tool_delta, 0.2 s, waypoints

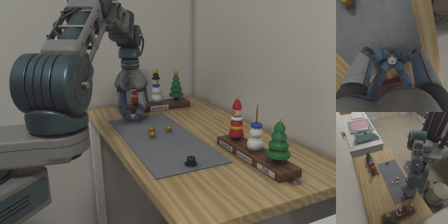R -125 348 1094, 0 100 0, -67 0 74, 22, tips 0 -20 158, 21 0 158, 0 20 159, -20 0 159. Camera 370, -1 30 95, 100 2 0

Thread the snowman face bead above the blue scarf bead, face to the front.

R500500500500500500484t500505497i492500496m500491495r509500495
